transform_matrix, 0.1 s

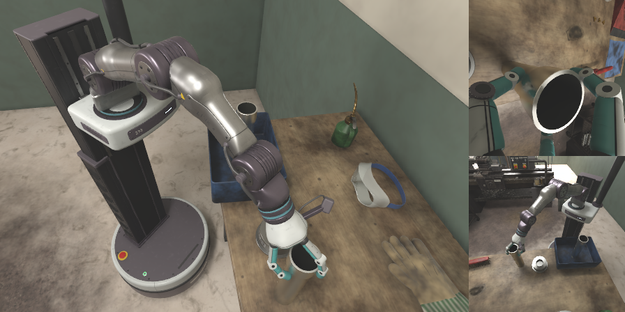R 675 -100 205, 60 -10 -80, 26 -91 31, 58, tips 0 -37 123, 31 18 123, -29 17 123. Camera 658 -338 724, -35 56 -75, 83 56 3
matrix: 0.760 0.261 0.596 0.675 0.392 -0.915 -0.099 -0.100 0.519 0.309 -0.797 0.205; gripper: 0.058; thumb: 0.000 -0.037 0.123; index: 0.031 0.018 0.123; middle: -0.029 0.017 0.123

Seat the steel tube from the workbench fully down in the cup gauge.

matrix: 0.760 0.260 0.596 0.675 0.392 -0.914 -0.101 -0.101 0.518 0.310 -0.797 0.205; gripper: 0.038; thumb: 0.000 -0.012 0.115; index: 0.002 0.001 0.110; middle: 0.000 0.000 0.110
